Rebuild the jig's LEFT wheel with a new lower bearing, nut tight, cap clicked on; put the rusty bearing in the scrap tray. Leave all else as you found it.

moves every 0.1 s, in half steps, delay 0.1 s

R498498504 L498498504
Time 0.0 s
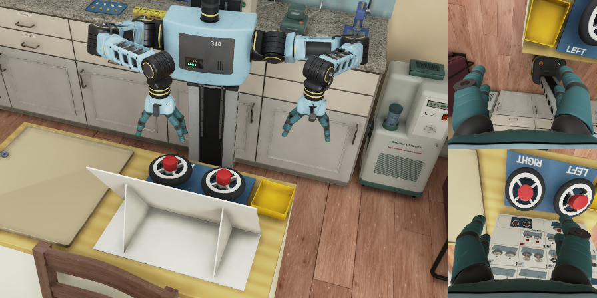C540 R462715524500600500599500485112t519434631i519566631m481566631r481434631e413672582 L572721538500600500401500514112t519566631i519434631m481434631r481566631e614681600

E490499
E466497
E433494
E400491
E379489
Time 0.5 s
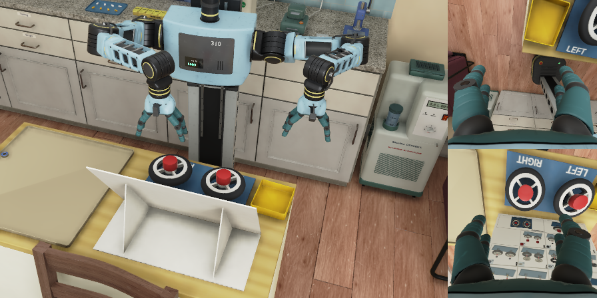C540 R462714524500600500599500486112t519434631i519566631m481566631r481434631e413672582 L572721538500600500401500514112t519566631i519434631m481434631r481566631e614681600

R498500502 E373489
E384490
E412492
E448495
hold
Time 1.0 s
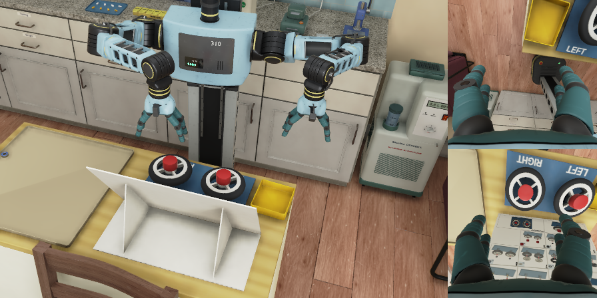C540 R462715524500600500599500486112t519434631i519566631m481566631r481434631e413672582 L572721538500600500401500514112t519566631i519434631m481434631r481566631e614681600

hold
hold
hold
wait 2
B500501499
B502508497
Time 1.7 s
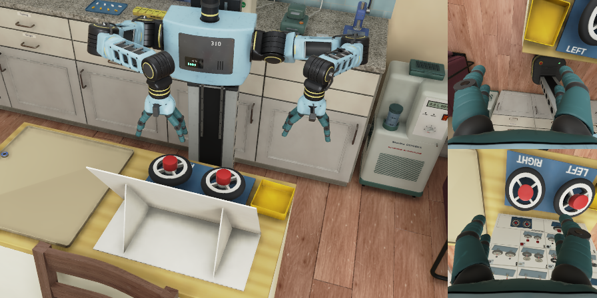C540 R462715524500600500599500486112t519434631i519566631m481566631r481434631e413672582 L572721538500600500401500514112t519566631i519434631m481434631r481566631e614681600

B504519492
B506531487
B508540482
B510548479
B512554476
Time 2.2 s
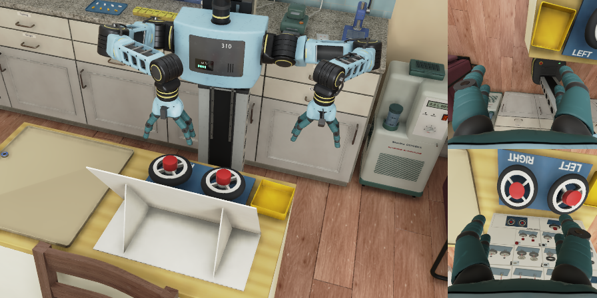C540 R470715521500600500598500481112t519434631i519566631m481566631r481434631e422672581 L580721530500600500402500519112t519566631i519434631m481434631r481566631e623681592

B512557475
B512557475
B512554477
B511548479
B509540482
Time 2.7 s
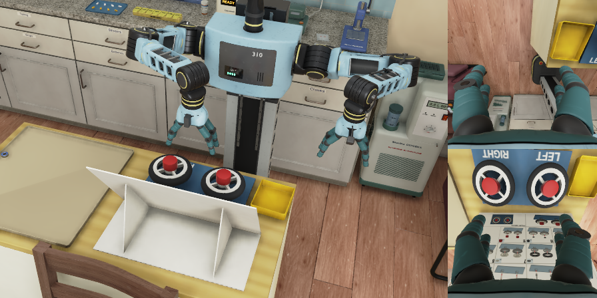C540 R487715512500600500596500473112t519434631i519566631m481566631r481434631e444672577 L598721511500600500404499527112t519566631i519434631m481434631r481566631e645681570

B506531486
B504520491
B501508496
hold
hold
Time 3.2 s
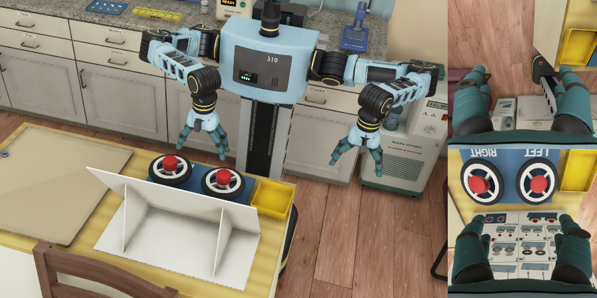C540 R493715508500600500595500469112t519434631i519566631m481566631r481434631e453672574 L604721503500600500405499531112t519566631i519434631m481434631r481566631e655681558

hold
hold
hold
hold
hold
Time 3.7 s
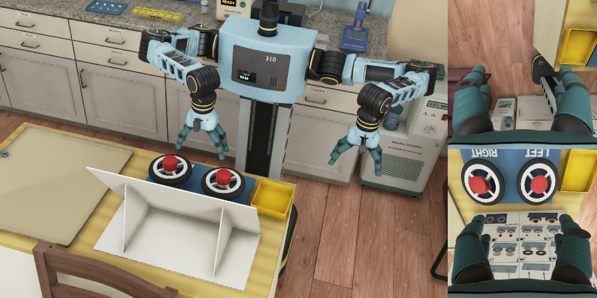C540 R493715509500600500595500469112t519434631i519566631m481566631r481434631e454672574 L603721504500600500405500531112t519566631i519434631m481434631r481566631e655681559

hold
Rt500512500i500488500m500488500r500512500 L487500506496500500500
L475506506494500501500
Rt500511500i500489500m500489500r500511500 L451512509486500504500
Rt500510499i500490499m500490499r500510499 L425518512480500506500
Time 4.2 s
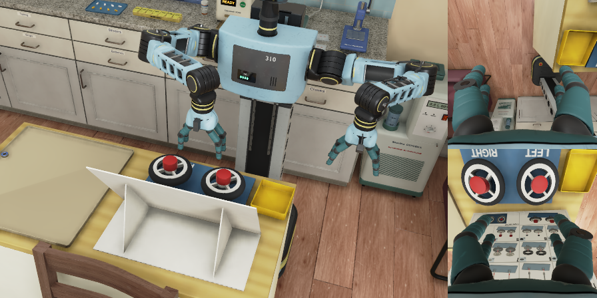C540 R493715509500600500595500469095t519445631i519556632m481556632r481444632e454672574 L601721504499600498405500531112t519566631i519434631m481434631r481566631e655681558

Rt500511500i500490500m500490500r500510500 L396526516470500509500
R498500504t500511500i500489500m500489500r500511500 L375532519465500512500
R502502506500494500500t500512500i500489500m500489500r500511500 L362534521462500515500e468470468
R507506507500486500500t500511500i500489500m500489500r500511500 L356536522460502516500e454456460
R515512512500474500500t500510500i500489500m500489500r500511500 L354538523458502517500
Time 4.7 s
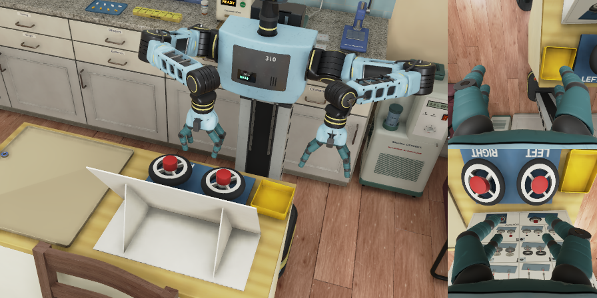C540 R493715509500600500596500470065t519461631i519542631m481542631r481458631e454672574 L580727506494597478405501530112t519566631i519434631m481434631r481566631e651679555

R517516515500466500500t500505500i500496500m500496500r500504500 L359536527460502516500
R517516515500468500500t500503500i500495500m500495500r500505500 L387528526466502514500
R513512513499474498500t500503499i500495499m500495499r500505499 L418520523476502510500
R509508511499482498500t500511498i500484497m500484497r500516497 L443512519482502509500e464502469
R508506509500484500500t500504499i500494499m500494499r500506499 L453510520485504507500e473530465
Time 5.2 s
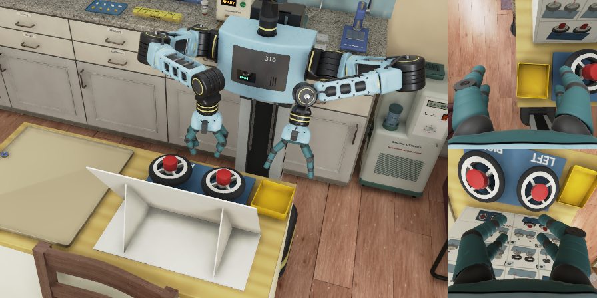C540 R496718511500600500599500489047t519469631i519532631m481532631r481468631e453673574 L557733509487589456405501530112t519566631i519434631m481434631r481566631e639670546

R507506507500486500500t500497500i500502500m500502500r500498500 L453510520487506506500e481590451
R506506506500488500500t500494501i500506501m500506501r500494501 L460510516487502506500e481634448
R506506506500488500500 L467508511487498506500e478646454
R507506507500484500500e502502499 L464510513484496508500e465650463
R512510511500476500500e499506498 L448514526476498508500e437668467
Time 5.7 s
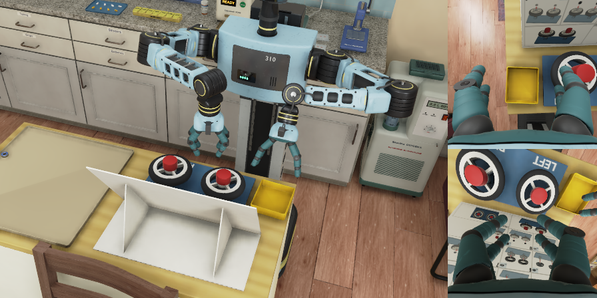C540 R497719512500600500600500499045t519469631i519531631m481531631r481469631e453674574 L548735512483584449405501532112t519566631i519434631m481434631r481566631e634686537

R514514515500470500500 L427516539470498512500e409678475
R518518517500462500500 L413520553462498515500e382674489
R521522518500456500500 L404520565457498518500e372662507
R522524519499452498500 L405520574452498518500e371636520
R523526518499452498500 L410520575451498519500e382610530
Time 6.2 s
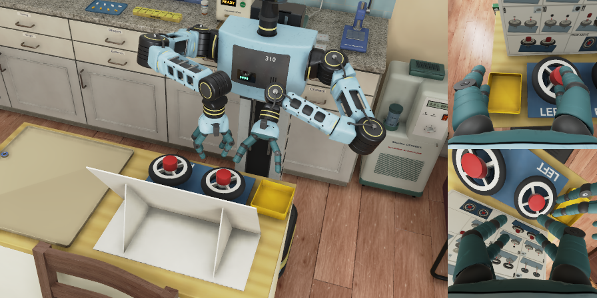C540 R501722514499600500598501522046t519469631i519531631m481531631r481469631e453675573 L533738520478569431405501532112t519566631i519434631m481434631r481566631e617717532

R523526518499450498500 L419524567450498518500e402588536
R522528517500450500500 L429530552450500518500e427574541
R522528517500450500500 L440536536450502518500e453566546
R520528516500450500500 L448538523450502518500e474564549
R518528514500450500500 L459534514457502515500e488556548
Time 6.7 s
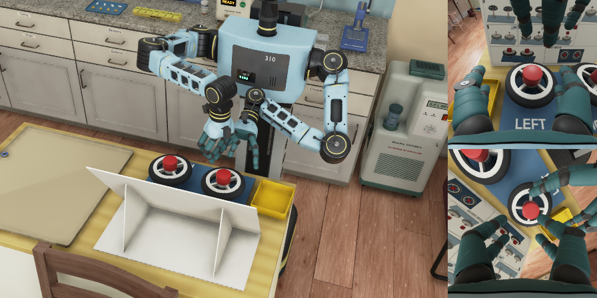C540 R505728517500600500584500554046t519469631i519531631m481531631r481469631e452678573 L518744530472540413405500530112t519566631i519434631m481434631r481566631e598736539

R517530513500450500500 L469526510466502510500e495544541
R516532511500450500500 L481518507478502507500e499528529
R515532512500450500500
R512534511500452500500
R510534508500452500500
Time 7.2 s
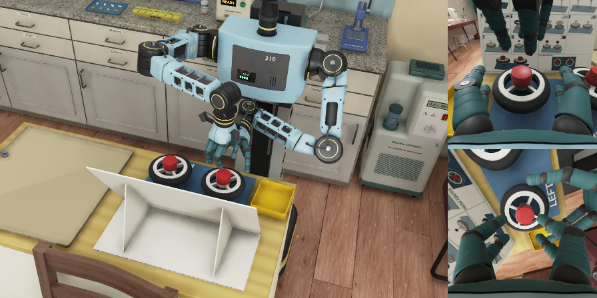C540 R508734520500600500561500579046t519469631i519531631m481531631r481469631e452681572 L513748531470521407405500531112t519566631i519434631m481434631r481566631e596744546

R506530506500458500500
R505524504500468500500
R502516503500480500500
hold
hold
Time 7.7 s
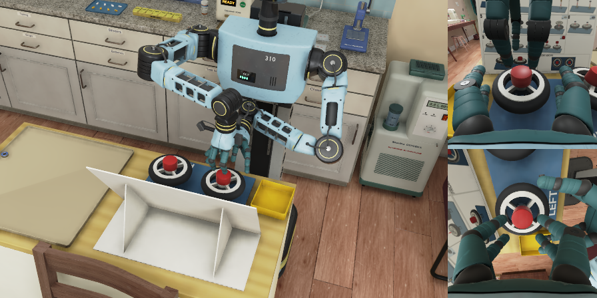C540 R509740520500600500540500591046t519469631i519531631m481531631r481469631e452684571 L513748531470521407405500531112t519566631i519434631m481434631r481566631e596745546

R501500502499498498500
hold
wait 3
R500498504
L500498504
hold
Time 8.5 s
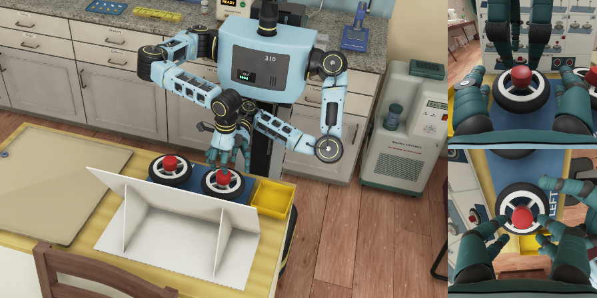C540 R509740520501600500539500592046t519469631i519531631m481531631r481469631e452684571 L513748531470521407405500531112t519566631i519434631m481434631r481566631e596745546

hold
L501498502
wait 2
R503506501 L499502491496500500500
R503516501501500502500 L496506479494500502500e511508507
R504532500 L490514461490500504500e521518518
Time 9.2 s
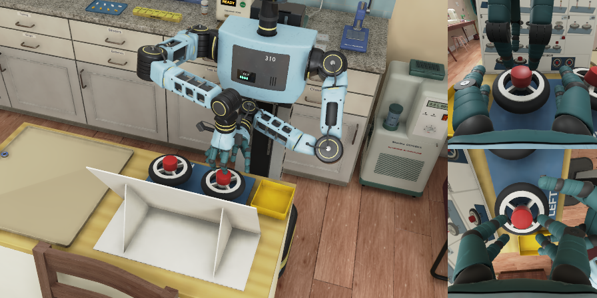C540 R509740520501600500539500592046t519469631i519531631m481531631r481469631e452684571 L513748531470521407405500531112t519566631i519434631m481434631r481566631e596745546

R504546500 L487520449489500505500e525526529
R503552501 L489526457489500505500e524528534
R501550502 L494526471e519526533
R501542502 L499520487e513518525
R499532503
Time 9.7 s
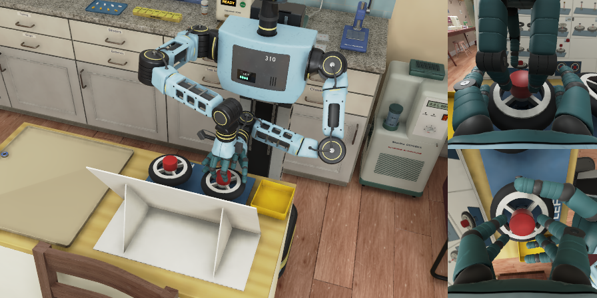C540 R510748520500600501539499592046t519469631i519531631m481531631r481469631e452688570 L510752523469514406405500531112t519566631i519434631m481434631r481566631e600749551

R501520502
L501502502
hold
hold
hold
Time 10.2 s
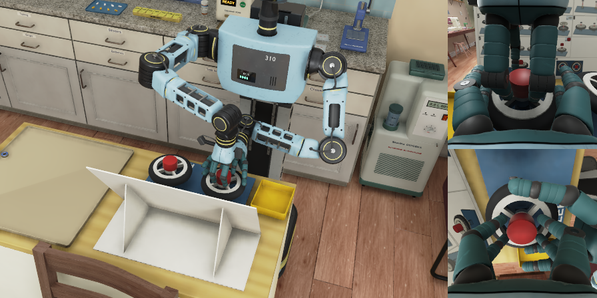C540 R510753520500600500539500592046t519469631i519531631m481531631r481469631e453690570 L510753522469513406405500531112t519566631i519434631m481434631r481566631e600750553

Rt500505500i500495500m500495500r500505500
hold
Rt500505500
Rt500505500i500495500m500495500r500505500
Rt500505500i500495500m500495500r500505500
Rt500502500i500495500m500495500r500505500
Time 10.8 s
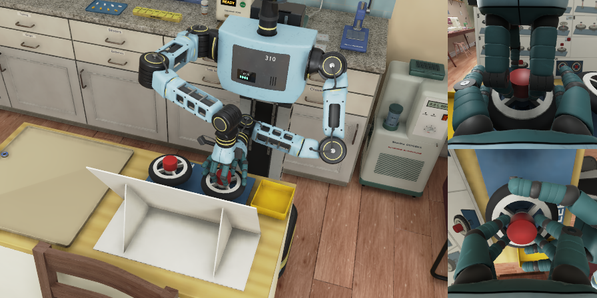C540 R510753520500600500539500592035t519474631i519526631m481526631r481474631e453690570 L510753522469513406405500531112t519566631i519434631m481434631r481566631e600750553

Rt500499500i500499500m500501500r500499500
Rt500513496i500481494m500481494r500519494
Rt500526489i500464482m500464482r500536482 Lr500499500
Rt500534482i500454469m500453469r500547469
hold
Rt499530484i500456470
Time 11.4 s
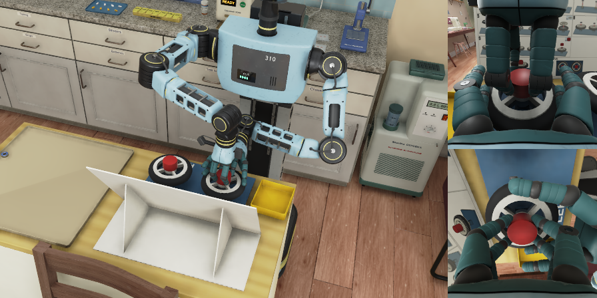C540 R510753520500600500539500592025t520480629i519521630m481521630r481479630e453690570 L510753522469513406405500531112t519566631i519434631m481434631r481566631e600750553

Rr500544470
Rt498529485m500456470 Lr500499501
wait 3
Lm500501500
hold
hold
R498496501
Lm500501501
R501490502
R501484502
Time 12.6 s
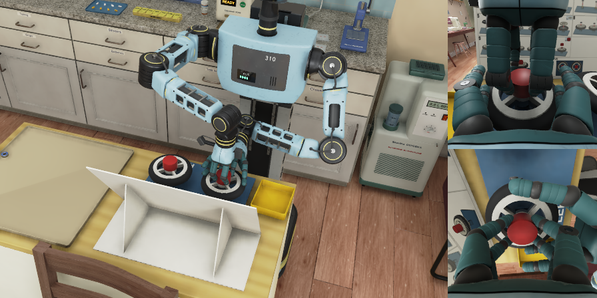C540 R509753520500600500539499592025t519480629i519521630m481521630r481479630e452690570 L510753522469513406405500531112t519566631i519434631m481434631r481566631e600750553

R501476502
R501468502 Lr500499500
R500464504
R501462502
R500458500
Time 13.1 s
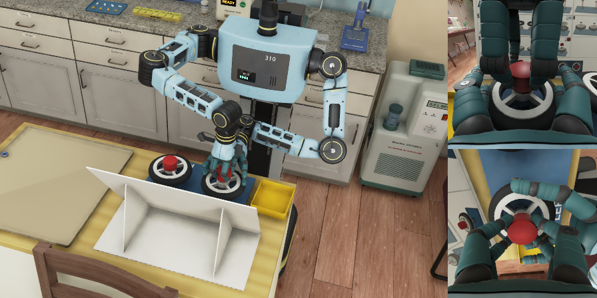C540 R510749520500600500539500592025t519480629i519521630m481521630r481479630e452688570 L510753522469513406405500531112t519566631i519434631m481434631r481566631e600750553

R501460502
R501472502
hold
Lm500501500
hold
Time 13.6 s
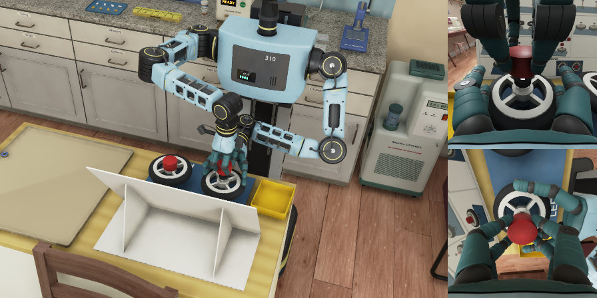C540 R510742520500600500539500592025t519480629i519521630m481521630r481479630e453685571 L510753522469513406405500531112t519566631i519434631m481434631r481566631e600750553

hold
hold
Lr500498501
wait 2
R501500502 L500492504502500499500
R499500503 L504484510503500498500e502508511
R490500506500502500500 L510482527511500495500e503520527
R478498514t499529486i501456469m501455469r501544470 L516486549519500493500r500501500e504532547
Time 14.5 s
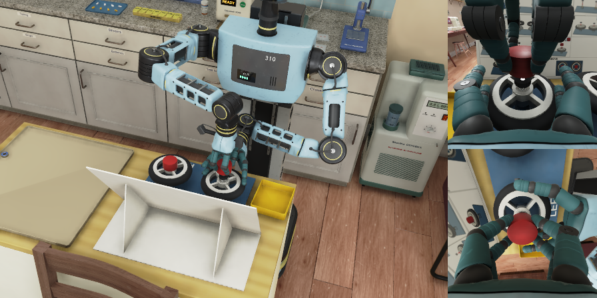C540 R510742520500600500539500592025t519480629i519521630m481521630r481479630e453685571 L510752522469514406405500531112t519566631i519434631m481434631r481565631e600750553

R454496524498504501500 L522492569528500492500m500499500e502542567
R427494534498506501500 L525494577531500490500e497544582
R400494544500508500500 L521496567528500492500e496538576
R382496553500508500500 L516496549519500493500e495526560
R373496557501510502500i501456469m501456469r501544470 L509498530511500495500
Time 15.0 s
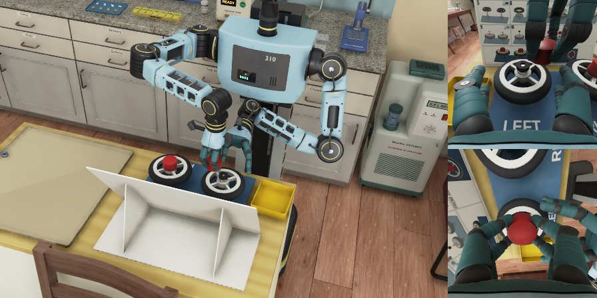C540 R500742524500600499542501591025t520480629i519521630m481521630r481479630e444685577 L514751534470532410405500532112t519566631i519434631m481433631r481566631e601758566

R367498560501510502500i501456469m501456469r501544470 Lm500501500
R367498560503510501500i501456469m501456469r501544470
R367498562503510501500i501456469m501456469r501544470
R367498562503510501500i501456469m501456469r501544470
R366498561501510502500i501456469m501456469r501544470
